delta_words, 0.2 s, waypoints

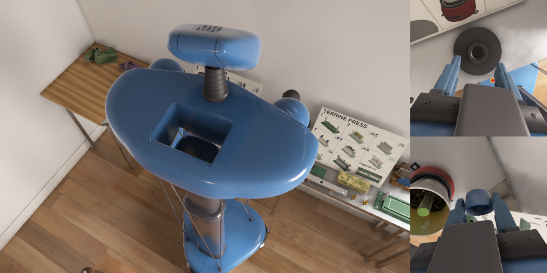R 362 1311 932, 19 95 23, 76 -29 58, 46. L -24 1460 1004, 32 93 18, 50 0 -87, 60. Base. Camera 1549, -5 85 53, 100 6 0

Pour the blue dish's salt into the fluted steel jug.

R right 35 down 41 away 2 tipnear 9 ccw 1 tipright 3 close 10 L right 0 B500500500
